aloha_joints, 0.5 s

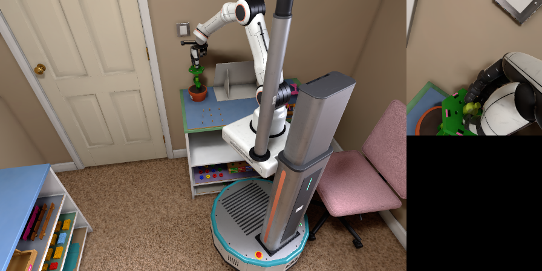R joints -1 26 97 -41 28 43, 760 -18 1019, 4 0 -100, 93 -36 3, 17, tips 21 48 175, 34 86 177, 8 88 177, -14 61 79, -31 59 72. Torso joints 576. Base. Camera -574 730 1766, 64 -37 -67, -53 -85 -4
[-0.018, 0.458, 1.687, -0.720, 0.481, 0.754, 0.13, 0.021, 0.048, 0.175, 0.034, 0.086, 0.177, 0.008, 0.088, 0.177, -0.014, 0.061, 0.079, -0.031, 0.059, 0.072, 0.576, 0.000, 0.000, 0.000]

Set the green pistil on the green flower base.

[-0.145, 0.596, 1.479, -1.087, 1.056, 1.301, 0.02, 0.022, 0.063, 0.171, 0.033, 0.080, 0.175, 0.008, 0.079, 0.174, -0.014, 0.062, 0.079, -0.031, 0.059, 0.073, 0.576, 0.000, 0.000, 0.000]
